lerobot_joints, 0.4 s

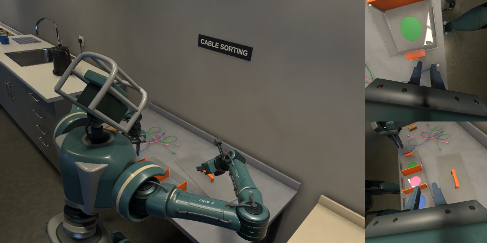R joints 99 66 -101 113 -51 49 -53, 428 -140 191, 8 76 -65, 99 -10 0, 31. L joints 82 63 -85 133 -94 90 -45, 330 223 105, 0 0 -100, -91 41 0, 22. Torso joints 357. Base. Camera -323 -706 917, 64 60 -48, 71 -70 7
{"right_j1.pos": 98.6, "right_j2.pos": 65.7, "right_j3.pos": -101.4, "right_j4.pos": 113.3, "right_j5.pos": -50.6, "right_j6.pos": 48.9, "right_j7.pos": -52.6, "right_grip.pos": 28, "left_j1.pos": 82.1, "left_j2.pos": 63.5, "left_j3.pos": -85.4, "left_j4.pos": 133.1, "left_j5.pos": -94.3, "left_j6.pos": 90.3, "left_j7.pos": -45.1, "left_grip.pos": 20, "t1.pos": 356.6, "forward.pos": 0.0, "left.pos": 0.0, "turn_left.pos": 0.0}

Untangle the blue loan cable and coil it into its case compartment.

{"right_j1.pos": 104.7, "right_j2.pos": 42.4, "right_j3.pos": -108.8, "right_j4.pos": 111.4, "right_j5.pos": -69.9, "right_j6.pos": 36.2, "right_j7.pos": -19.6, "right_grip.pos": 28, "left_j1.pos": 79.8, "left_j2.pos": 73.4, "left_j3.pos": -86.1, "left_j4.pos": 134.1, "left_j5.pos": -96.1, "left_j6.pos": 87.6, "left_j7.pos": -87.0, "left_grip.pos": 20, "t1.pos": 357.8, "forward.pos": -0.2, "left.pos": 0.2, "turn_left.pos": 0.0}
